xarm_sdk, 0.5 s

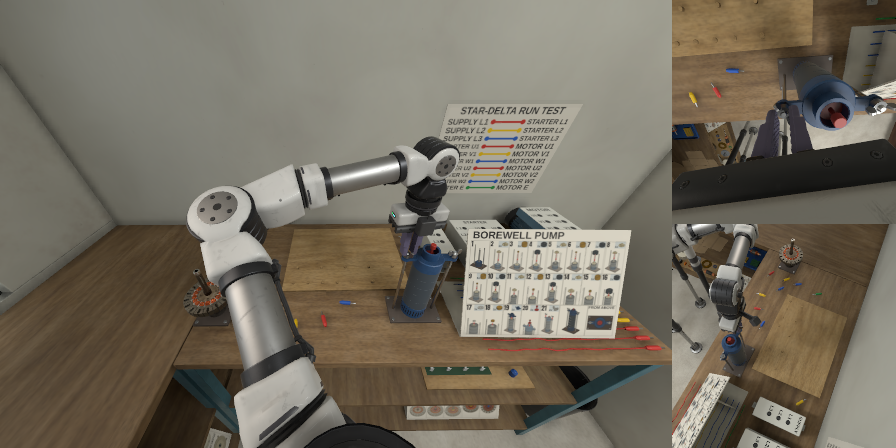R 684 -54 254, 1 1 -100, 40 -92 -1, 14. Base. Camera 255 21 623, 78 19 -59, 24 -97 0
arm.set_servo_cartesian([683.8, -53.9, 253.9, -179.7, -0.7, 23.7])
arm.set_gripper_position(108)
base.move(0.0, 0.0, 0.0)

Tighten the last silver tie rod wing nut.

arm.set_servo_cartesian([683.8, -53.6, 252.9, -179.7, -0.2, -30.4])
base.move(-0.1, 0.0, 0.0)
